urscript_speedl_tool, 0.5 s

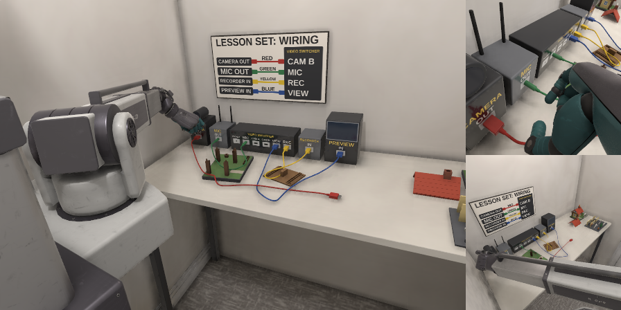R -207 493 1315, 6 90 44, 97 6 -24, 12, tips 17 26 104, 17 70 105, 6 35 84, -8 31 76, -18 31 67. Base. Camera 596, -3 43 90, 100 8 0

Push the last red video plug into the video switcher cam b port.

speedl(in_tool([-0.007, 0.019, -0.011, -0.02, 0.00, 0.05]), a=5)
rq_move(214)
set_thumb([0.000, -0.003, -0.001])
set_index([0.000, 0.005, 0.000])
set_middle([0.000, 0.001, 0.002])
set_ring([0.000, 0.000, 0.000])
set_little([0.000, 0.001, 0.004])
set_base([0.000, 0.000, 0.000])
